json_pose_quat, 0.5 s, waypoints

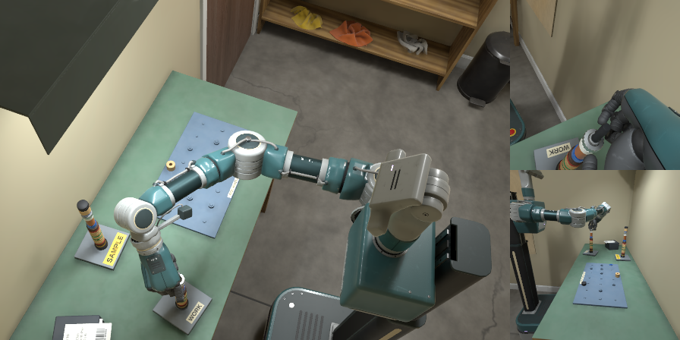R 487 130 219, -21 -13 -97, -50 87 0, 25, tips 16 19 107, 16 75 108, 7 44 74, -10 40 66, -21 39 59. Camera 335 460 1332, 3 -52 -85, -97 -22 10
{"arm": {"position": [0.487, 0.130, 0.219], "rotation": [0.120, 0.256, -0.959, 0.033], "gripper": 0.025, "thumb": [0.016, 0.019, 0.107], "index": [0.016, 0.075, 0.108], "middle": [0.007, 0.044, 0.074], "ring": [-0.010, 0.040, 0.066], "little": [-0.021, 0.039, 0.059]}}

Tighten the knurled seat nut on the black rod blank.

{"arm": {"position": [0.487, 0.128, 0.218], "rotation": [0.117, 0.254, -0.959, 0.037], "gripper": 0.022, "thumb": [0.016, 0.021, 0.107], "index": [0.017, 0.072, 0.108], "middle": [0.007, 0.044, 0.073], "ring": [-0.010, 0.041, 0.066], "little": [-0.021, 0.039, 0.058]}}
